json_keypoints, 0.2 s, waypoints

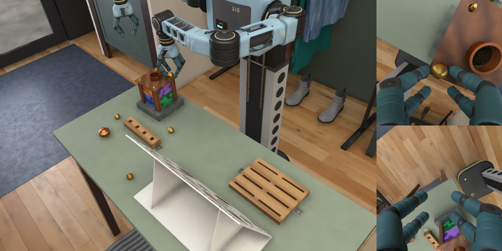R 343 -415 250, 0 0 -100, -87 50 0, 34, tips 18 -25 132, 19 26 131, -19 25 131, -19 -25 131. L 341 -122 165, -2 -1 -100, 50 -87 0, 26, tips 18 21 131, 19 -21 131, -19 -21 131, -19 21 131. Base. Camera 988 817 895, -44 -59 -67, -75 66 -10
{"right": {"points": [342.5, -415.3, 370.4, 366.0, -428.9, 250.4, 319.1, -401.8, 250.4], "thumb": [18.5, -24.8, 131.5], "index": [18.6, 25.5, 131.3], "middle": [-18.6, 25.0, 131.3], "ring": [-18.6, -24.9, 131.2]}, "left": {"points": [342.9, -120.9, 284.8, 352.2, -141.9, 164.8, 329.0, -101.8, 164.9], "thumb": [18.4, 21.3, 131.0], "index": [18.6, -21.2, 131.1], "middle": [-18.6, -21.0, 131.1], "ring": [-18.6, 21.2, 131.1]}, "base": [0.0, 0.0, 0.000]}

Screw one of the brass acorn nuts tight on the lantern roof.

{"right": {"points": [342.6, -415.3, 370.3, 366.0, -428.9, 250.3, 319.2, -402.0, 250.3], "index": [18.6, 25.5, 131.4], "middle": [-18.6, 25.5, 131.2], "ring": [-18.6, -25.2, 131.2]}, "left": {"points": [350.6, -127.9, 284.2, 370.8, -138.5, 164.2, 327.6, -121.2, 164.4], "index": [18.6, -20.6, 131.1], "middle": [-18.6, -21.3, 131.2], "ring": [-18.6, 21.5, 131.2]}, "base": [-0.1, -0.2, 0.000]}
